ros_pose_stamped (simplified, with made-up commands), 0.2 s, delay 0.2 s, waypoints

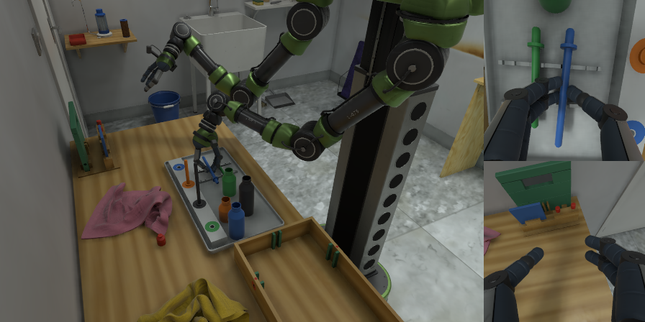R 576 -562 246, 69 -12 -71, -17 -99 0, 56, tips 0 -37 145, 12 36 147, -12 36 147. L 461 -210 33, 1 25 -97, 100 -2 0, 3, tips 0 10 144, 12 -10 146, -12 -10 147. Base. Camera 790 755 786, -35 -74 -58, -90 43 0
right_pose: {position: {x: 0.5757, y: -0.5617, z: 0.2458}, orientation: {x: 0.921, y: -0.080, z: 0.379, w: 0.033}}
right_gripper: {position: 0.0564}
right_thumb: {thumb_x: 0.0000, thumb_y: -0.0374, thumb_z: 0.1453}
right_index: {index_x: 0.0115, index_y: 0.0361, index_z: 0.1469}
right_middle: {middle_x: -0.0115, middle_y: 0.0361, middle_z: 0.1469}
left_pose: {position: {x: 0.4614, y: -0.2104, z: 0.0326}, orientation: {x: -0.708, y: -0.694, z: -0.093, w: 0.089}}
left_gripper: {position: 0.0035}
left_thumb: {thumb_x: 0.0000, thumb_y: 0.0104, thumb_z: 0.1438}
left_index: {index_x: 0.0115, index_y: -0.0104, index_z: 0.1464}
left_middle: {middle_x: -0.0115, middle_y: -0.0100, middle_z: 0.1465}
base: {forward: 0.0000, left: 0.0000, turn_left: 0.000}

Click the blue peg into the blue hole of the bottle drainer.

right_pose: {position: {x: 0.5754, y: -0.5609, z: 0.2459}, orientation: {x: 0.921, y: -0.080, z: 0.379, w: 0.033}}
right_gripper: {position: 0.0559}
right_thumb: {thumb_x: 0.0000, thumb_y: -0.0370, thumb_z: 0.1457}
right_index: {index_x: 0.0115, index_y: 0.0360, index_z: 0.1466}
right_middle: {middle_x: -0.0115, middle_y: 0.0360, middle_z: 0.1466}
left_pose: {position: {x: 0.4780, y: -0.2190, z: 0.0798}, orientation: {x: -0.648, y: -0.758, z: -0.030, w: -0.063}}
left_gripper: {position: 0.0000}
left_thumb: {thumb_x: 0.0000, thumb_y: -0.0096, thumb_z: 0.1338}
left_index: {index_x: 0.0115, index_y: 0.0086, index_z: 0.1374}
left_middle: {middle_x: -0.0115, middle_y: 0.0080, middle_z: 0.1375}
base: {forward: -0.0004, left: -0.0004, turn_left: 0.000}
